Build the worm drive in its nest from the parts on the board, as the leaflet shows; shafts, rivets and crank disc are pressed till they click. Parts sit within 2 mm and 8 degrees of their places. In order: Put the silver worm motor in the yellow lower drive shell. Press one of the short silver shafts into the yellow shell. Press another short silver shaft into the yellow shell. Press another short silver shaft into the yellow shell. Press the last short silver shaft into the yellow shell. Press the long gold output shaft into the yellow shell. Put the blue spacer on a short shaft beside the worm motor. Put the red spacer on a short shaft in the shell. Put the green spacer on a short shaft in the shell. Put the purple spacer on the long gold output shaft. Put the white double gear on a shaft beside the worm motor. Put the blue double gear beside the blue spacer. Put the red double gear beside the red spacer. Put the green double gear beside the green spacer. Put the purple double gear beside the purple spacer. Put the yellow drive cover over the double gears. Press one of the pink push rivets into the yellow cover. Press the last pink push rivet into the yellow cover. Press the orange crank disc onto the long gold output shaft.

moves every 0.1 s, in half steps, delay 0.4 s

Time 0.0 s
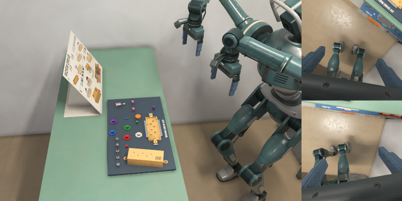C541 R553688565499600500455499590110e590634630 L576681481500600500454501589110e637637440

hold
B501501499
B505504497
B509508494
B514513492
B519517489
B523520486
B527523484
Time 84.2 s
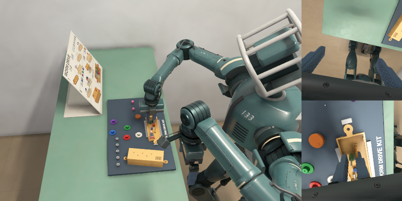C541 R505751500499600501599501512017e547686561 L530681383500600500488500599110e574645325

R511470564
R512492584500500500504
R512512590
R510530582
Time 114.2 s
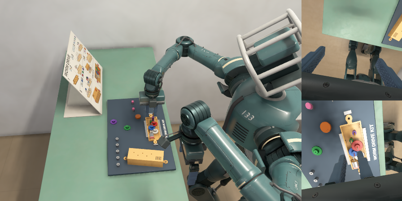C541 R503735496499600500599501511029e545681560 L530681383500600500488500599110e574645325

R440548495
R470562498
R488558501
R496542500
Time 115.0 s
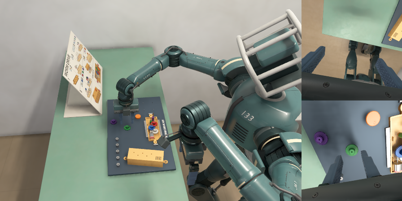C541 R476748494500600502599500512040e531685544 L530681383500600500488500599110e574646326

R502508500500500500488
R502516500500500500484
R500524500
R500526500
R500518500
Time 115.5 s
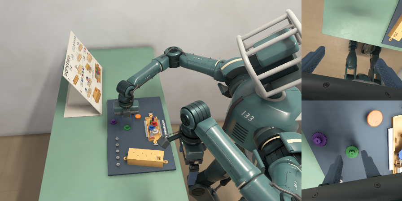C541 R476750494499600502599501512040e531687544 L530681383500600500488500599110e574646326

hold
hold
R500500500500500500476
hold
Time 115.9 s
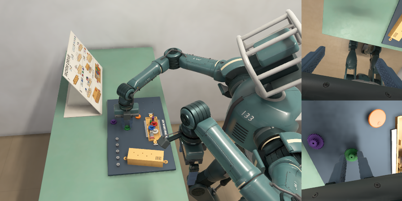C541 R476754494499600502599501512024e531688544 L530681383500600500488500599110e574646326

hold
hold
hold
hold
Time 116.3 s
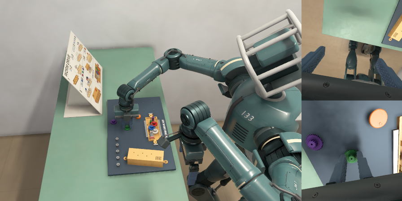C541 R476755494499600502599501512018e531689544 L530681383500600500488500599110e574646326

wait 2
R500482500
R502462500
R514440504
R529428507
R557438513
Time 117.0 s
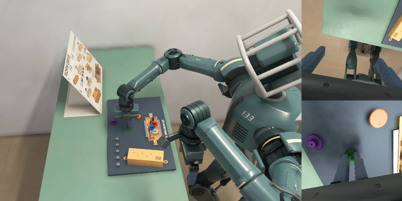C541 R476755494499600502599501512012e531689544 L530681383500600500488500599110e574646326

R582458518
R592480523
R588496522e550488550
R571504516e542494537
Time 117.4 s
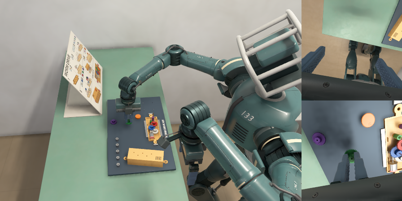C541 R479743495499600502599501512012e533684547 L530681383500600500488500599110e574646326

R551506510e529498526
R528518505e515502512
R508524503e505508505
R500516500e500506500
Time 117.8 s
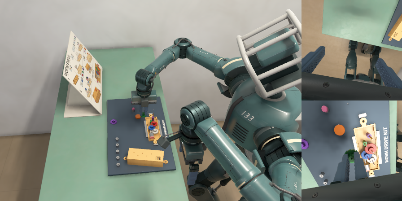C541 R498737499498600501599502512012e544681559 L530681383500600500488500599110e574646326

R500506500e500502500
Re500500500
hold
hold
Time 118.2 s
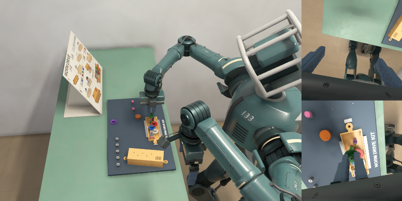C541 R505741501499600501599500511012e548682562 L530681383500600500488500599110e574646326

R500506500
R500512500
R500514500
R500512500
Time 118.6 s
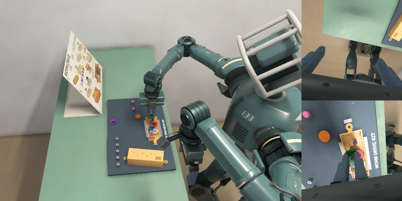C541 R505741501499600501599501512012e548682562 L530681383500600500488500599110e574646326

hold
hold
hold
R500510500
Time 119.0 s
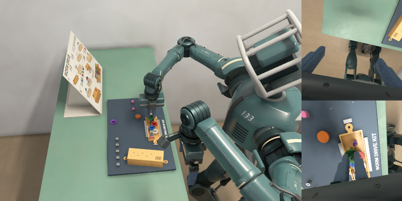C541 R505744501499600501599501512012e548683562 L530681383500600500488500599110e574646326

R500520500
R500522500
R500518500
R500510500
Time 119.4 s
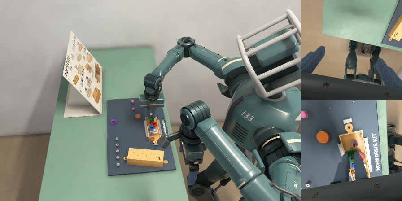C541 R505744501499600501599501512012e548683562 L530681383500600500488500599110e574646326

hold
hold
R500500500498500500510
R500500500498500500507
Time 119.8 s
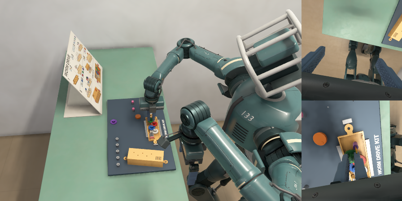C541 R505749501499600501599501512012e547685562 L530681383500600500488500599110e574646326

R500500500500500500500
hold
hold
hold
R500484500
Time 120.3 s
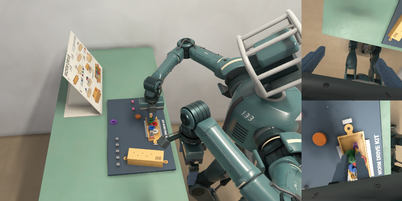C541 R505749501499600501599501512019e548685562 L530681383500600500488500599110e574646326

R500466500
R498450502
R492446501500500500503
R472460501
R449480502500500500506
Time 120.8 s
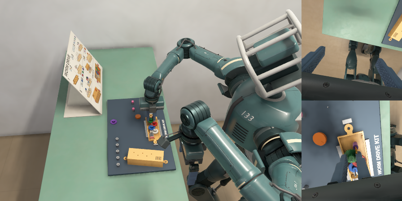C541 R505748501499600501599501512019e548684562 L530681383500600500488500599110e574646326

R427492503
R411498506500500500506
R403500507
R401502506500500500505
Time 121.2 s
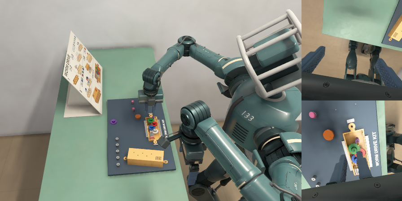C541 R501737501499600501599501511026e545681560 L531681383500600500488500599110e574646326

R401502504e456494446
R405504505502500502503
R417514504
R437530505
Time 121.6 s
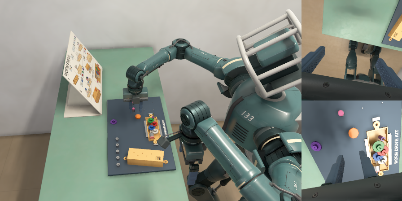C541 R484736502500600501599500511034e538682554 L530681383500600500488500599110e574646326

R463542504
R486550502
R496546502
R498536500
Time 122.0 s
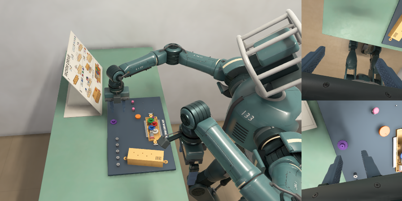C541 R462738503500600501599500511042e527682538 L530681383500600500488500599110e574645326

R500520500
hold
hold
R500504500500500500491
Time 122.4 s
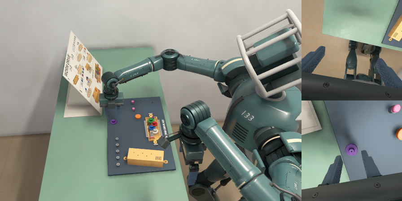C541 R459747504500600502599500511042e526686536 L530681383500600500488500599110e574645326

R500510500500500500484
R500516500
R500520500500500500491
R500522500
